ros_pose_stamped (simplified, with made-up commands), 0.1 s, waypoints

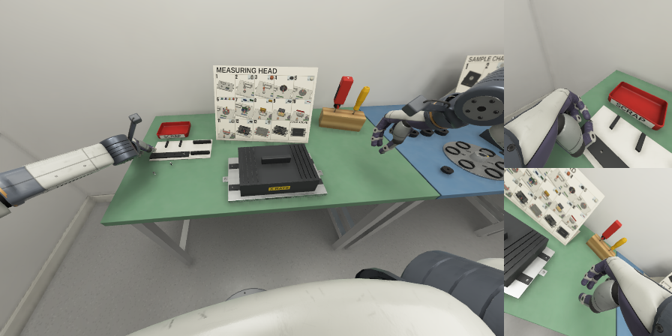R 394 -456 187, 0 1 -100, 98 -20 0, 14, tips 15 33 125, 24 61 125, 7 62 125, -10 40 66, -21 39 59. L 723 270 35, 48 -38 -79, -62 -78 0, 0, tips 17 -35 107, 19 -54 109, 6 -44 70, -10 -41 63, -21 -40 57. Base. Head -13 49. Camera 126 -18 507, 64 -15 -76, -23 -97 0
right_pose: {position: {x: 0.3942, y: -0.4557, z: 0.1875}, orientation: {x: -0.776, y: -0.631, z: -0.003, w: 0.001}}
right_gripper: {position: 0.0137}
right_thumb: {thumb_x: 0.0153, thumb_y: 0.0326, thumb_z: 0.1249}
right_index: {index_x: 0.0235, index_y: 0.0610, index_z: 0.1253}
right_middle: {middle_x: 0.0065, middle_y: 0.0615, middle_z: 0.1254}
right_ring: {ring_x: -0.0097, ring_y: 0.0402, ring_z: 0.0664}
right_little: {little_x: -0.0214, little_y: 0.0389, little_z: 0.0594}
left_pose: {position: {x: 0.7230, y: 0.2698, z: 0.0353}, orientation: {x: 0.892, y: -0.313, z: 0.308, w: 0.107}}
left_gripper: {position: 0.0000}
left_thumb: {thumb_x: 0.0171, thumb_y: -0.0355, thumb_z: 0.1068}
left_index: {index_x: 0.0194, index_y: -0.0540, index_z: 0.1086}
left_middle: {middle_x: 0.0064, middle_y: -0.0437, middle_z: 0.0704}
left_ring: {ring_x: -0.0097, ring_y: -0.0409, ring_z: 0.0627}
left_little: {little_x: -0.0213, little_y: -0.0400, little_z: 0.0569}
base: {forward: 0.0000, left: 0.0000, turn_left: 0.000}
head: {pan: -0.228, tilt: 0.856}

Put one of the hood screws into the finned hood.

right_gripper: {position: 0.0144}
right_thumb: {thumb_x: 0.0154, thumb_y: 0.0326, thumb_z: 0.1249}
right_index: {index_x: 0.0241, index_y: 0.0615, index_z: 0.1257}
right_middle: {middle_x: 0.0065, middle_y: 0.0620, middle_z: 0.1251}
right_ring: {ring_x: -0.0098, ring_y: 0.0402, ring_z: 0.0666}
right_little: {little_x: -0.0213, little_y: 0.0388, little_z: 0.0594}
left_pose: {position: {x: 0.6788, y: 0.2178, z: 0.0435}, orientation: {x: 0.864, y: -0.420, z: 0.263, w: 0.093}}
left_thumb: {thumb_x: 0.0172, thumb_y: -0.0377, thumb_z: 0.1058}
left_index: {index_x: 0.0197, index_y: -0.0514, index_z: 0.1073}
left_middle: {middle_x: 0.0063, middle_y: -0.0436, middle_z: 0.0709}
left_ring: {ring_x: -0.0098, ring_y: -0.0400, ring_z: 0.0639}
left_little: {little_x: -0.0210, little_y: -0.0401, little_z: 0.0569}
base: {forward: 0.0000, left: -0.0002, turn_left: 0.000}
head: {pan: -0.219, tilt: 0.856}
